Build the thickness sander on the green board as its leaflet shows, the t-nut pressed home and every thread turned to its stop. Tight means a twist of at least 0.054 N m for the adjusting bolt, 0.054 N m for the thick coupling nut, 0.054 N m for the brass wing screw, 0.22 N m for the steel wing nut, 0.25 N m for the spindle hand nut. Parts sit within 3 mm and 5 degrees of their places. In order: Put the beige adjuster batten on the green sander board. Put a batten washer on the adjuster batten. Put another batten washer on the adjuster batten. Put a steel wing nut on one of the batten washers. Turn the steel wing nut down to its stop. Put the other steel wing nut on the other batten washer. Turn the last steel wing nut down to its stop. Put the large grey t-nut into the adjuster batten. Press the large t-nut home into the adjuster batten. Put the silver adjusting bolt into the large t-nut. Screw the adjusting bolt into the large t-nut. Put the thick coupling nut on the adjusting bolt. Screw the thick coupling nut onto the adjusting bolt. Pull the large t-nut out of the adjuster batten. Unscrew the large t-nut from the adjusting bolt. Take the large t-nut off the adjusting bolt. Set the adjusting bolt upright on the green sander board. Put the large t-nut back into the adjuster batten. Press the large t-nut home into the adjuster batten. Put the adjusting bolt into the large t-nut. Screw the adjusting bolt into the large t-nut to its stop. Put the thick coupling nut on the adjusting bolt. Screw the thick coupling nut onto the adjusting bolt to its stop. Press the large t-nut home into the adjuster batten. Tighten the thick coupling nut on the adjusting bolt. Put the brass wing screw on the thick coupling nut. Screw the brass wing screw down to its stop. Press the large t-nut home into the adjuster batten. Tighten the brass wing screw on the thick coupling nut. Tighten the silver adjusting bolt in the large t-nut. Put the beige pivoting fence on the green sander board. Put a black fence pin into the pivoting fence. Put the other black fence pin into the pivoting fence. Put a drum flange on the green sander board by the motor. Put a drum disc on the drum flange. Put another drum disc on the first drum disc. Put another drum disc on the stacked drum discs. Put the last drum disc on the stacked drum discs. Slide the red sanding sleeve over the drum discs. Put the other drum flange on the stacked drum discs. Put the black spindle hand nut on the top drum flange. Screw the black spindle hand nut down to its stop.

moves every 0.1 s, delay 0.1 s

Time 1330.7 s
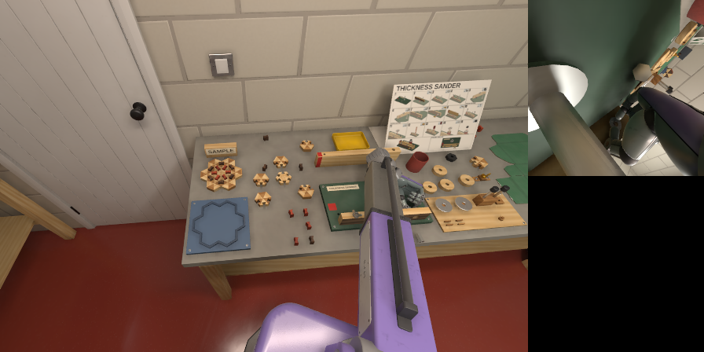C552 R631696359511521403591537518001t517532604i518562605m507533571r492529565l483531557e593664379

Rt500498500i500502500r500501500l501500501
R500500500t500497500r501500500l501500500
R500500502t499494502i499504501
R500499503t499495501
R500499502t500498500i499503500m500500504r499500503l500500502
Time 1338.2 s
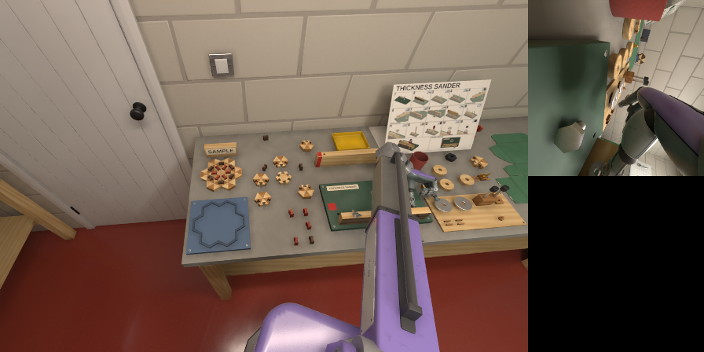C552 R644695369517553417598500520064t500490620i516603619m506536586r491532578l482532570e600659381

Rt511500501
hold
hold
R500494501t501503500i500497501
R499488502t500507500i499494502
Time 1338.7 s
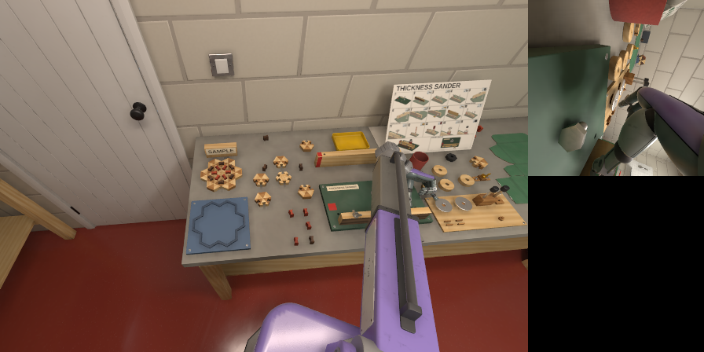C552 R644695370517554417598500520064t515490622i516603619m506536586r491532578l482532570e599659381

R495480499503497502500t500510500i499491502
R489476494507491504500t500511500i499490502
R482478492512482509500t500511500i500491502
R478485495515474513500t500511500i500495501
R474493507518468514500t500510500i500495501
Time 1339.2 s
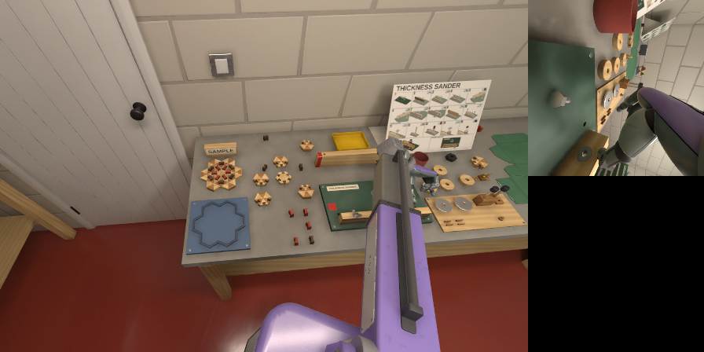C552 R639687369525564428593505537043t515505622i515590622m506536586r491532578l482532570e594647373

R471499520520465514500t500508500i500493501
R467503531520466512500t500506500i500491501
R468506535518469509500t500504500i500489500
R474513529513477507500t500504500i500489500
R482519519508486505500t500504500i500491500
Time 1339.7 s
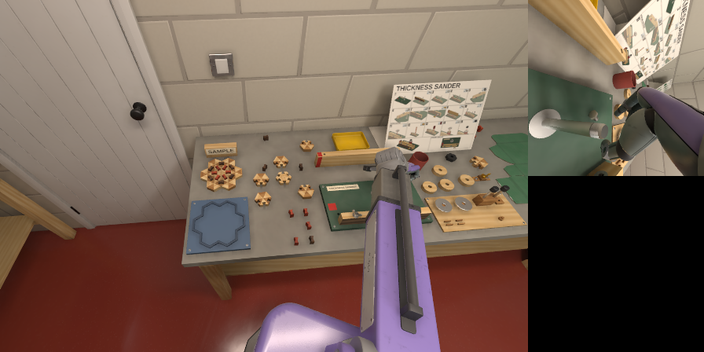C552 R624688383540586470558502582026t515516622i515578623m506536586r491532578l482532570e583638352

R491515509504494503500t500506500i500496500
Rt500506500i500497500
Rt500499499i500494499r500499499
Rt500499500i500499500
Rt500502500
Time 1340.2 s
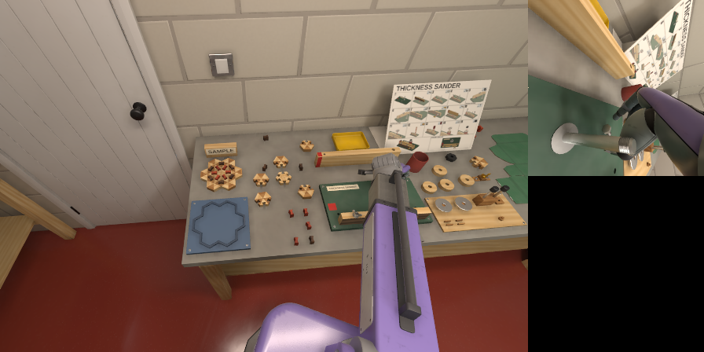C552 R621693387539589477551500586016t515521622i515568623m506536586r491531578l482532570e582641350

Rt500505500i500499500
Rt501511498i501490499m500499497r500499497l501500498
Rt500501500i499500500m500500501r500501500l500500501
Ri499504500m500500501r500501500
R501502499499500501500r500500501
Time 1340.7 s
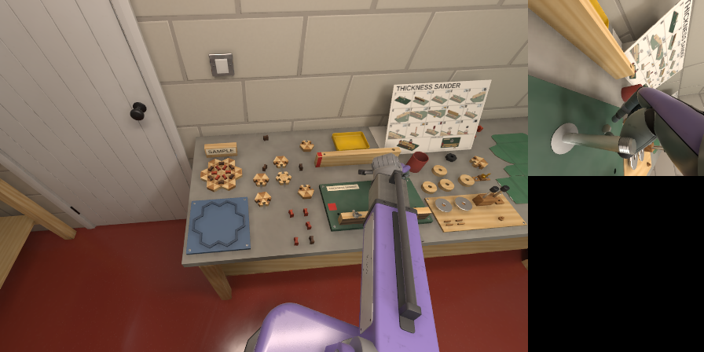C552 R621693387539589477551500586009t515527621i515566623m506536586r491531577l482532570e582641350

R503506498497500502500
R505509497496500502500i500501500
R506509497496501502500
R505508497497501502500
R504505497498501502500
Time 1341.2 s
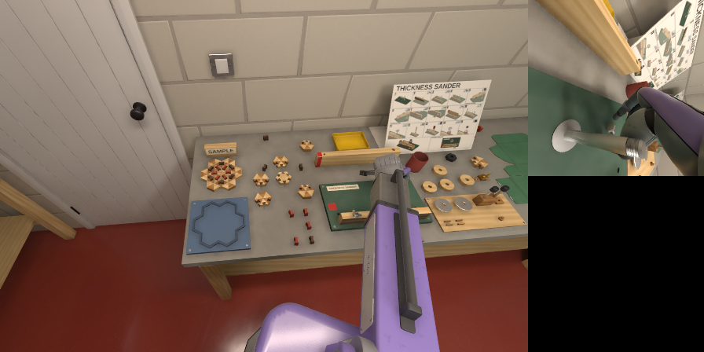C552 R623697386536589472551506586014t515524622i515570623m506536587r492531578l481532571e584643352

R502503498
hold
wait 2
Rt500504500i500498500
Rt500505500i500495500
Rt500505500i501492499
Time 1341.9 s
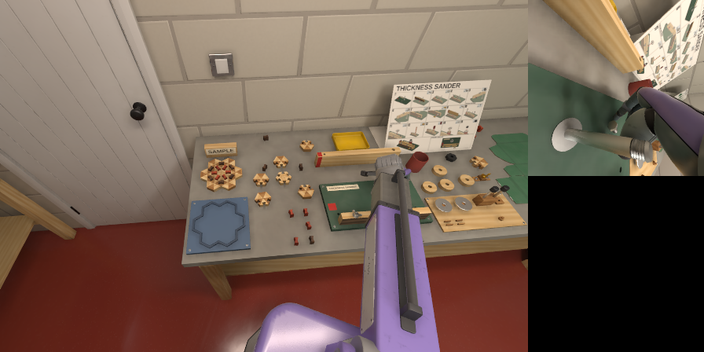C552 R623698386535589471552508585013t515525622i515570623m506536587r492531578l481532571e586644352

Rt500505500i500496500
Rt500504500i500498500
Rt500504500
Rt500499500i500497500
Rt500503499r500500499l501500500
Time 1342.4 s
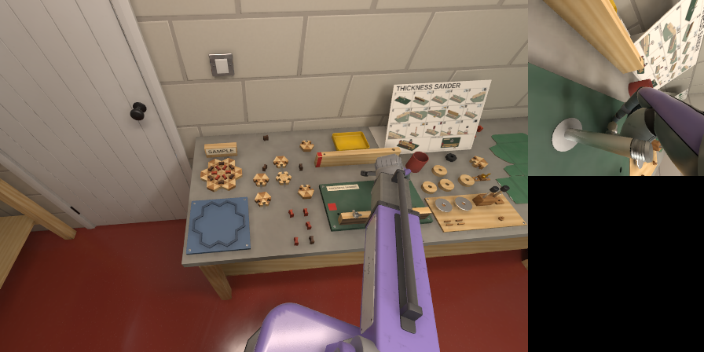C552 R623698386535589471552508585004t515532622i515565623m506536587r492531578l481532571e586644352

Rt501510496i501491498m500499497r500499497l501500497
Rt502516494i502487497m500498496r500499496l502499496
Ri502487497m500498496r500499496
Ri502487497m500498496r500499496l502500496
Rt501514496i502485496m500498496r500499496l502500496
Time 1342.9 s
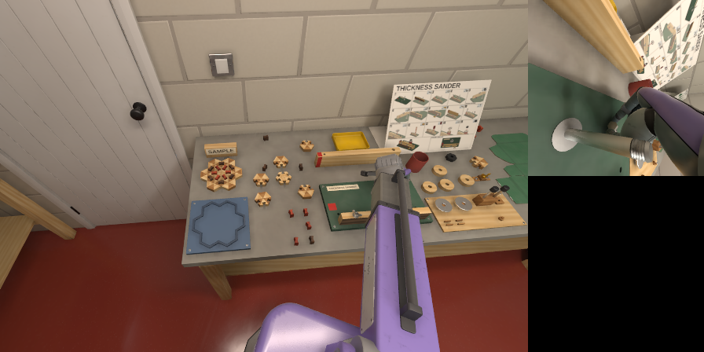C552 R623698386535589471552508585000t515534621i516562622m506535583r492530575l483531567e586644352

Ri502487496m500499496r500499496l501499496
Ri502488497m501499496r500499496l501499496
Rt501511497i501491498m501499496r500499496l501499496
R501498499t501513495i502488497m500499496r500499496
R501497499t501511496i501490497m500499496r500499496l500500498
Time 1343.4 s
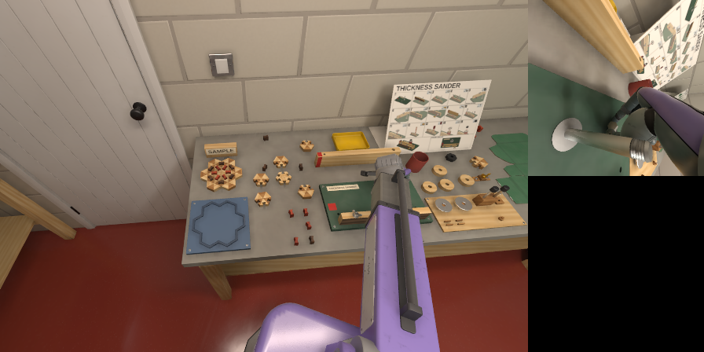C552 R623698386535589471552508585000t515534622i516561622m507533577r492529570l484530560e586644352

R500496499t501509497i501493498m500499496r500500496l500501499
R500494499t501507498i501494499m500500497
R500491499t501511496i502489497m500501498
R500489499t501514495i502485496m500501498r500501498
R500488499r500500497l500501500
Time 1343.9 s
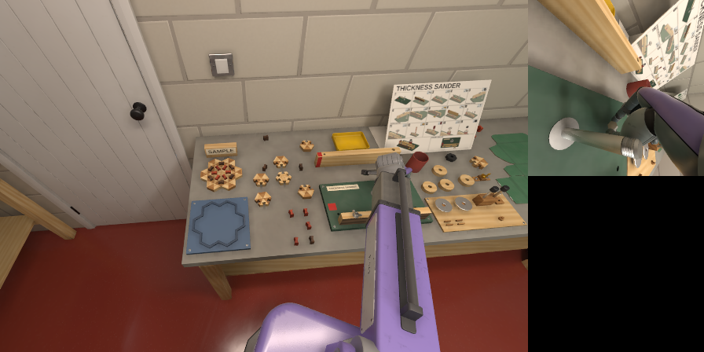C552 R623696386535589471551508585000t515534622i516562622m507532572r492528566l483531558e586642352

R500489499
R501493499m500500499r499500497
Rl501500500
hold
hold
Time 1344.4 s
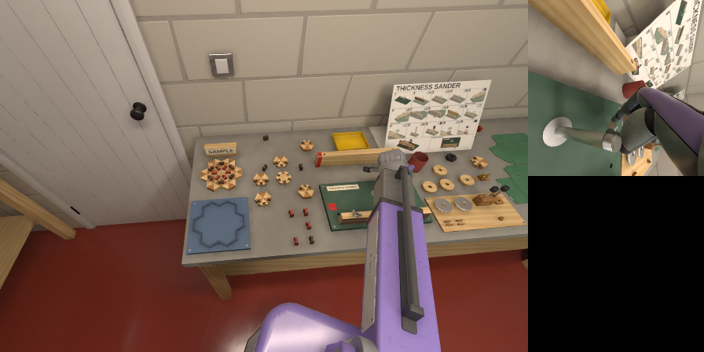C552 R623692386535589471552508585000t515534622i516562622m507533570r492528564l483531556e586639352

hold
R500496499
R500493499499501501500
R504487497496505504500
R508484494492510508500
R513486490487516512500
R515492488483521515500
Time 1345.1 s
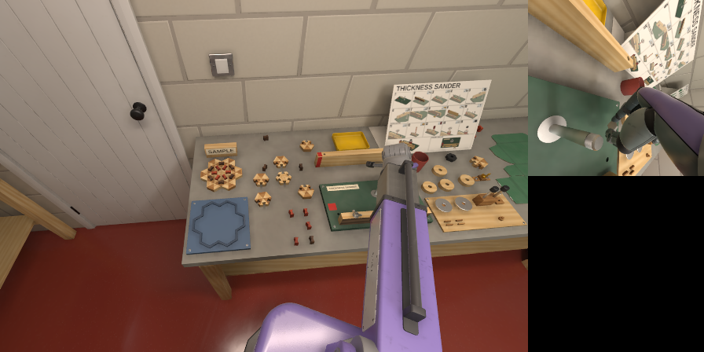C552 R624688385528589464556515581000t515534622i516562622m507533570r492528564l483531556e589634355

R517497486481524517500
R518499486481524518500
R518501484480524518500
R518503484480524518500
R517506483480524517500
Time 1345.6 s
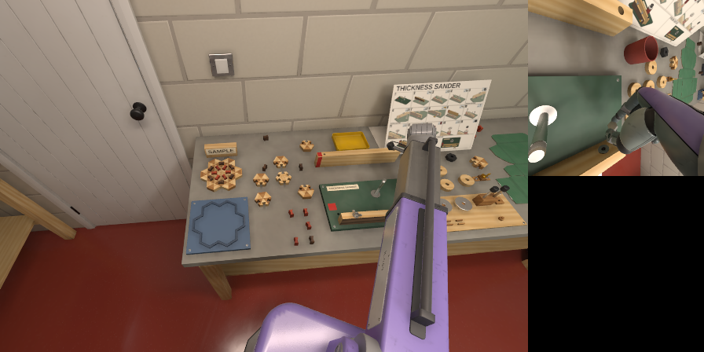C552 R631686377484575436571553545000t515535622i516562622m507533570r492528564l483531556e610630371

R516509483482523516500
R512513485487516512500
R508515488492509507500
R503511492497504503500
R501505496
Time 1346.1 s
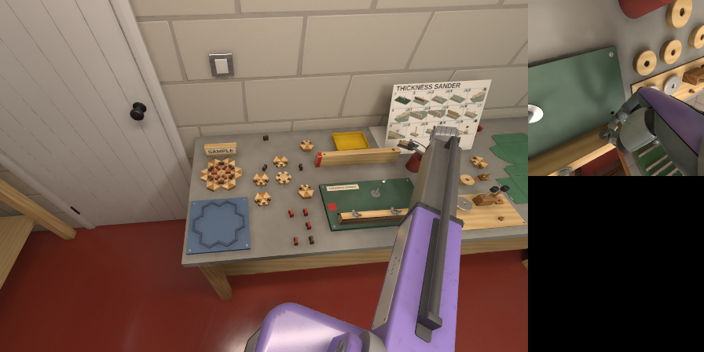C552 R636691370448550431565576507000t515535622i516562622m507533570r492528564l483531556e632639378

R501500498500500500500
hold
hold
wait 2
R494501498500498500500
R488503497500496500500
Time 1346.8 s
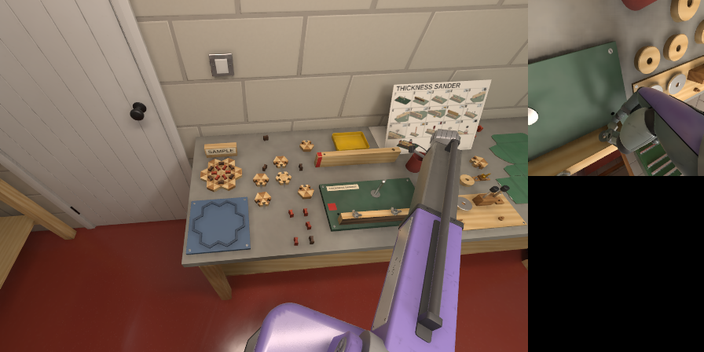C552 R636692369447549431564577506000t515535622i516562622m507533570r492528564l483531556e633641378

R485504496499495500500
R487504496499496500500
R492503496
R497502496
R500501497
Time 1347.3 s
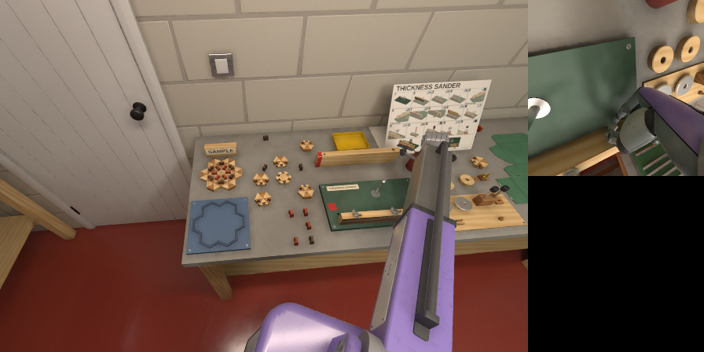C552 R631694367451549427564577509000t515535622i516562622m507533570r492528564l483531556e627643377

hold
hold
hold
R500499498
R500500498
R500500497
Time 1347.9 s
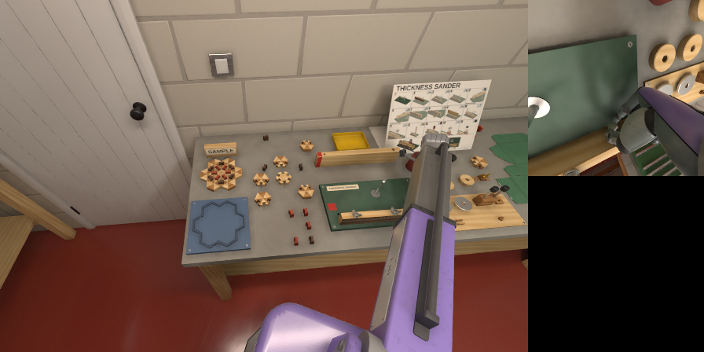C552 R631695367451549427564577509000t515535622i516562622m507533570r492528564l483531556e627643377

R500499497
R500499497501500499500
R500499498501499496500
R499498498501499487500
R498497499502500476500t500512496i502487497
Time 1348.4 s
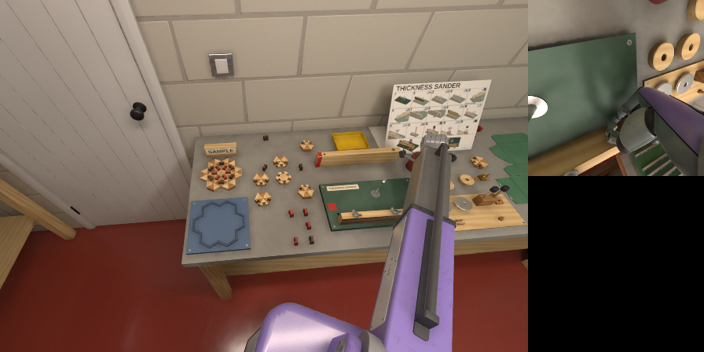C552 R631695366453551428566574509000t516535622i516562622m507533570r492528564l483531556e626643376

R496497499503500469500
R496497499503500467500
R495498499502499467500t499509497i501492498
R496498499502499469500t499507498i501494499
R497498499502499479500t499505498i501497499m500500502r500501500l501500503
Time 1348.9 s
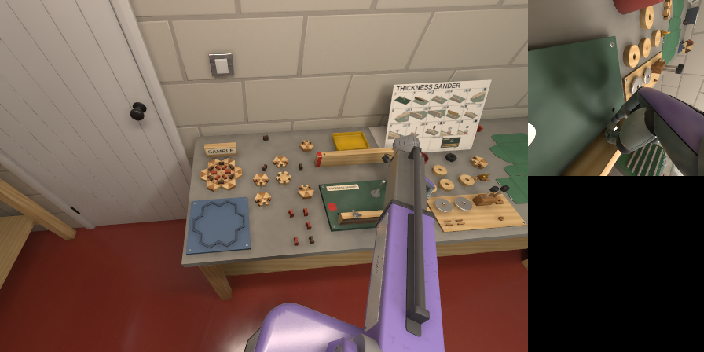C552 R630695366486570430595530511000t516534622i516561622m507533570r492528564l483531556e605643373

R499499499t499504499i500498500m500500504r500501502l501500504
Rt499503499i500498500m500501506r500501504l501500506
Rt499502499i500499500m500501507r499501505l500500506
Rm500501506r499501504l500500506
Rm500501505r500500503
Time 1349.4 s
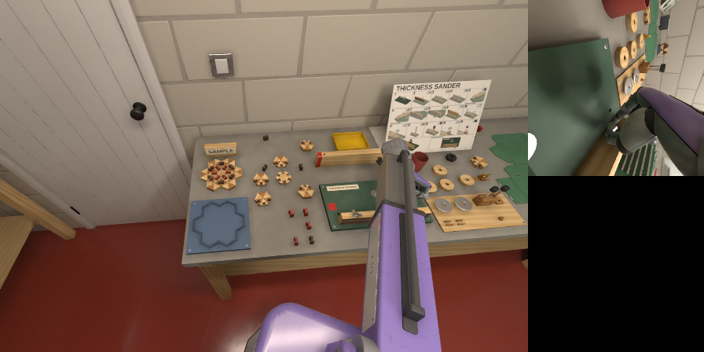C552 R630695366496572431598518512000t515533622i516562622m507533577r492530570l483531562e597646372

Rt500507498i501495499r500500501
Rt500511497i501490498m500500497r500500496l501500499
Rt500512496i501489497m500499496r500499496l501500497
Rt500513495i502488497m500499496r500499496l501500496
Rt500510497i501491498m500499496r500499496l501500496
Rt500511496i501490497m500499496r500499496
Rt501512496i502489497m500499496r500500496l501500497
Rt500508497i501493498m500500496r500500496
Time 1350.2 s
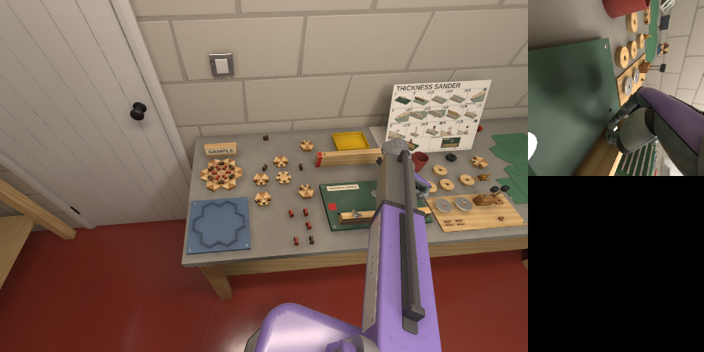C552 R630695366496572431598518512000t515534622i516561622m507533574r492529567l483531559e597646372

Rt500510497i501491498
Rt501513495i502488497
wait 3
Rr499500498
R500500501
hold
R501499501
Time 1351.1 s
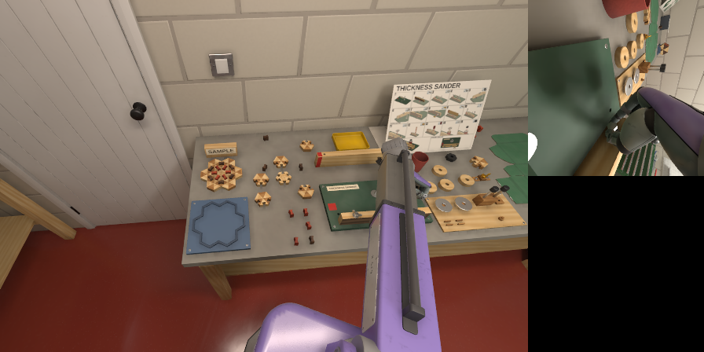C552 R630695366495572431598518512000t515534622i516561622m507533570r492528564l483531556e597646372

R501499501500500500500
hold
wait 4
R500499499t501507498i501494499r500500499l500500501
R501499498t501500500i500499500r501500500l501500500
R501499498t500499500i500501500r499500500l501500500
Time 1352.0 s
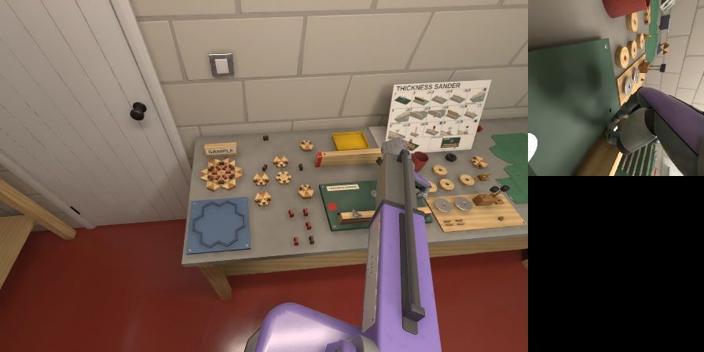C552 R630695366495572431598518512000t515534622i516562622m507533570r492528564l483531557e597646372

Rr499500500l501500500
Rt500500499i500501500
Rt500499500i500501500
Rt499495500i499505501m500500501l500500501
Rt499492500i499506500m500501508r500501506l500500505
Rt500494500m500501506l500499507
Rt500498500m499502510l500501507
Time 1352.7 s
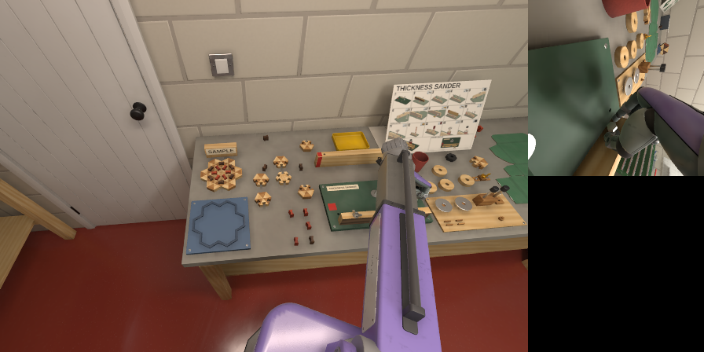C552 R630695366495572431598518512009t515526622i515568623m507533575r492529568l483530559e597646372

R500499499500501501500m499502506r500502505l500501505
R502499498503503513500t500501500m499502505r500502505
R504499498506506526500m500501503l500501502
R506499497508508534500m500501503r500501504l500501506
R506500498508508534500
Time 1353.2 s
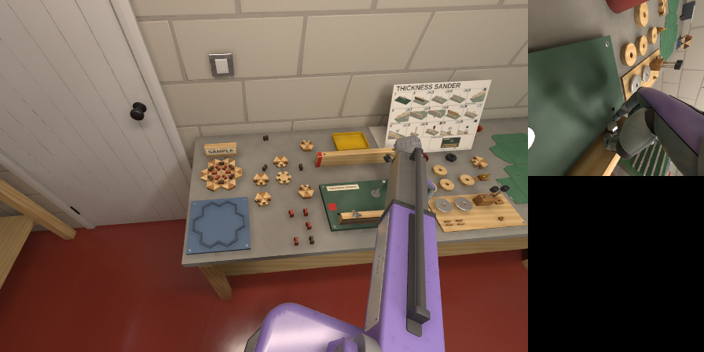C552 R630695366476572435592539508011t515526622i515569623m506535583r492531576l482531566e605642371

R504499498506505524500m500501503
hold
R500498499501501503500l500501501
R500499499
hold
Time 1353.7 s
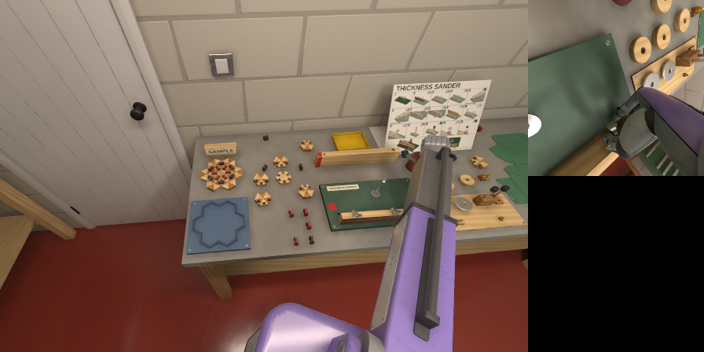C552 R631694366453566442578562506011t515526622i515569623m506536586r492532579l482532570e621639369

hold
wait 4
R501500500500500508500t500503500i500495499
R501501500500500514500t500505500i501493499
R502501500500500511500i500495499
Rt500504500i500502500
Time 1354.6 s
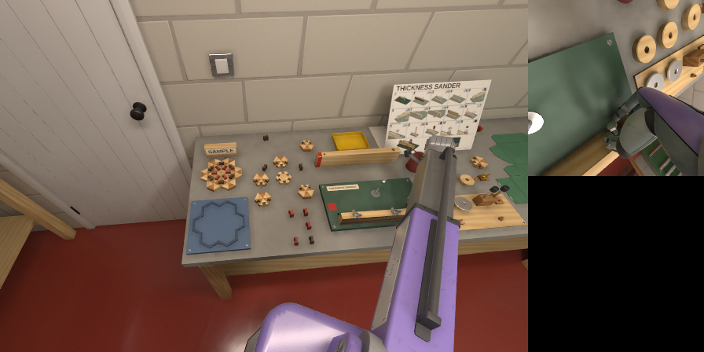C552 R631695366447561442572569506007t515528622i515565622m506536587r492532579l482532571e626640369

Rt500504500i500505501
R499499499500500497500t500503499i500501500m500500499r500499499
R498498499501500483500t501507497i501493499m500498496r500499496l501499497
R495497499503500467500t501511496i501487498m500498496l501499496
R493496498505501458500i501490498m500498496r500499496l502499496
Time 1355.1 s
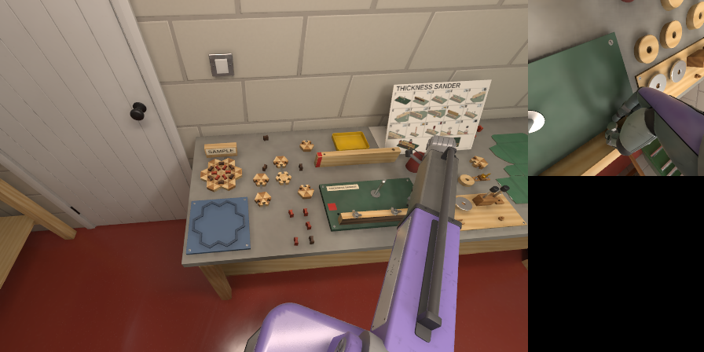C552 R631695366449564442575566506003t515532622i516565622m506536585r492531578l482532570e624639369

R493497498507501455500t502512496i501491498m500498496r500499496l502499496
R493498498509501454500t502512496i502488497m500499496r500499496l501499496
R492499498510500454500m500499496r500499496l501499496
R492501498509499455500m500499496r500499496l501499496
R493501498507498458500m501499496r500499496
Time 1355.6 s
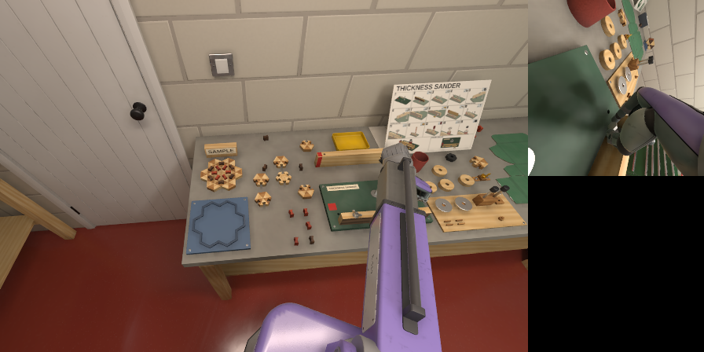C552 R630695366507587452600496507000t514535621i516562622m506533579r492530572l484530563e590645362

R495501499505498472500t502511497m501499496r500499496l500500498
Rm500499496r500499496
Rm500499496r500499496l500501499
R500500500500500499500
Rm500500497r500500497l500501499
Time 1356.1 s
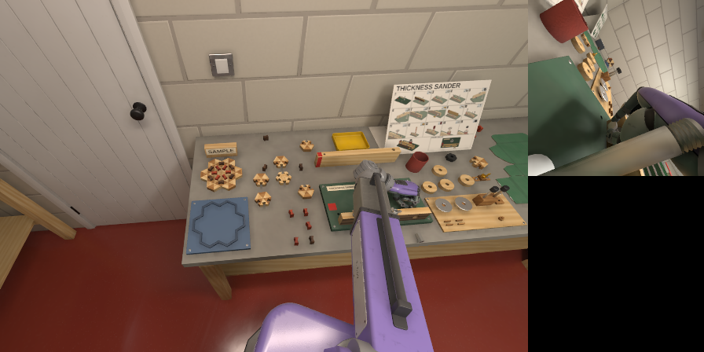C552 R629695366542580458590457507000t514535621i516562622m507532573r492528567l483530559e576657358

hold
Rt502505499i501494499m500500499r500500499
R501500499500500501500t500499500i500499500m500500501r500500501l500500501
R503499499498500512500i500501500
R506498500494501530500t500499500
R508498500491501545500t500499500i500501500m500500501
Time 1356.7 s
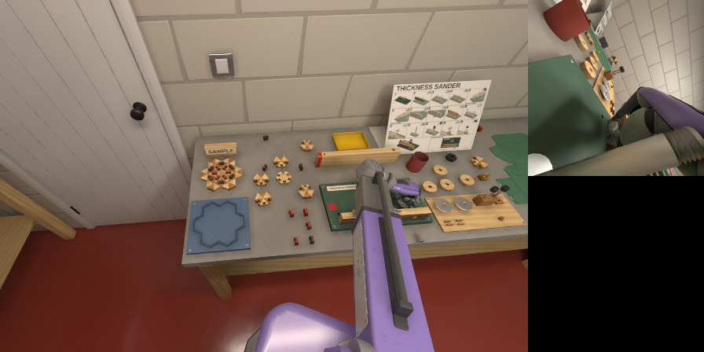C552 R629695366534583457594466508000t514534621i516564623m507532571r493528566l483531558e578656358

R509499501490501552500t500499500
R509499501491500553500t500495500i500505500m500500501r500500501
R509500501492499554500t500491500i499507500m500501507r500500503l500500505
R507500501495498543500t501491500m500501506r499503506l500500504
R504500500497499524500t501495500m499503511r499502506l500501509
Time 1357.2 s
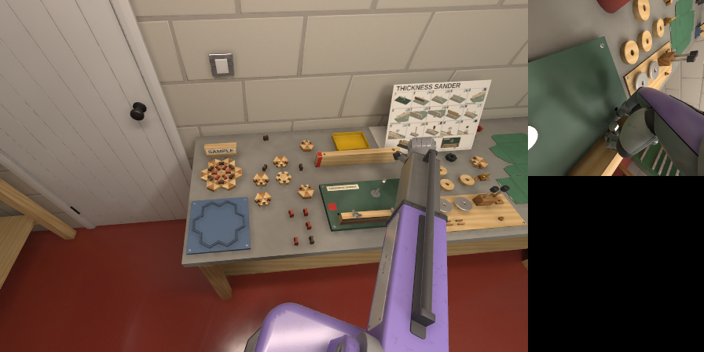C552 R630695366461573443586551507009t514527622i515570623m507532576r493528569l483531560e611639367

Ri500501500r499502506l500501505
Ri500499500m499502506r500500504l500501505
Ri500499500m500501503r500501503l499501504
R500499499500501501500t500501500i500501500m500502503r500501502l500501504
R501499499500501508500t500505500i500498500l500501503
